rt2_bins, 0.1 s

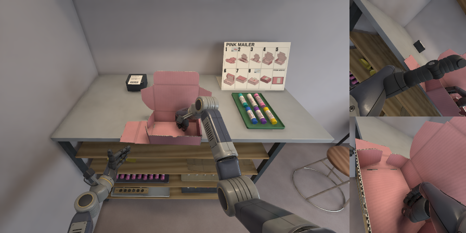R 652 -35 868, 1 0 -100, 81 59 1, 10, tips 15 34 125, 21 59 125, 4 60 125, -13 60 122, -27 62 110. L 510 187 841, 58 -81 -9, -79 -59 18, 89, tips 122 -1 32, 21 -104 125, 4 -107 126, -12 -107 122, -29 -103 103. Base. Head 0 42. Camera 114 1 1428, 74 0 -67, 0 -100 0

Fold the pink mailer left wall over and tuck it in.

0 128 128 128 128 128 128 214 128 128 128 128 128 128 128 128 128 128 128 128 128 128 128 132 126 134 128 128 128 17 128 128 128 128 128 128 128 128 128 128 128 128 128 128 128 128 128 128 128 128
